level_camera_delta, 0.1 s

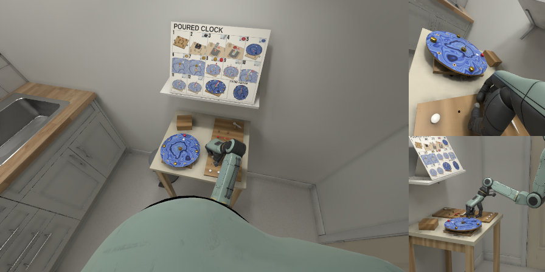R 50 813 465, 0 100 0, -57 0 82, 7, tips 22 37 128, 24 75 130, 8 52 89, -13 48 79. Base. Head -17 53. Camera 822, 0 80 61, 100 0 0

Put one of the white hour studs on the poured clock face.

R500501500500500500497t500503500i500497500m500500500r500500500 B500500500 E500500
